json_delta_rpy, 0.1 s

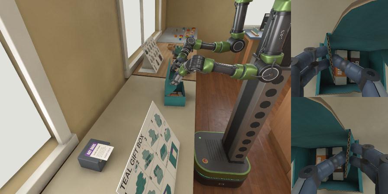R 489 -79 1036, 53 18 -83, 3 -98 -19, 1, tips 0 6 141, 12 25 146, -12 22 145. L 491 81 1038, 53 -18 -83, -4 -98 19, 1, tips 0 -6 140, 12 -26 146, -12 -22 145. Base. Camera 559 1032 1554, 10 -82 -57, -99 -11 -3

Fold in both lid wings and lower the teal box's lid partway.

{"right": {"position": {"x": -6.3, "y": -1.4, "z": -4.4}, "rotation": {"roll": -0.3, "pitch": -1.9, "yaw": 0.9}, "grip": 0.00}, "left": {"position": {"x": -6.4, "y": 1.2, "z": -3.9}, "rotation": {"roll": 0.1, "pitch": -1.8, "yaw": -0.9}, "grip": 0.00}}
